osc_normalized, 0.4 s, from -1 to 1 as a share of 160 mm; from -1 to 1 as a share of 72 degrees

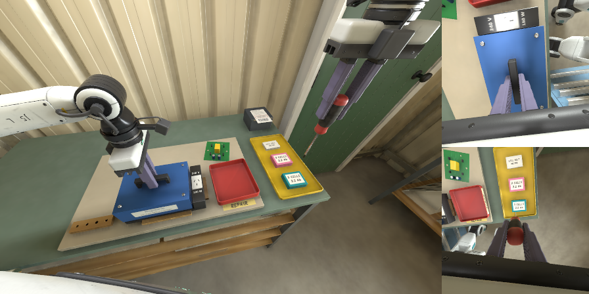R 485 -202 309, 0 0 -100, 8 -100 0, 29. L 357 242 120, 0 0 -100, -94 -34 0, 15. Base. Head 8 45. Camera 151 11 497, 70 10 -71, 14 -99 0

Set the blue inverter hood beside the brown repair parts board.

[0.000, 0.000, 0.000, 0.000, 0.000, 0.000, 1.00, -0.001, 0.001, 0.043, 0.000, 0.000, 0.000, 1.00, 0.000, 0.000, 0.000, 0.000, 0.000]
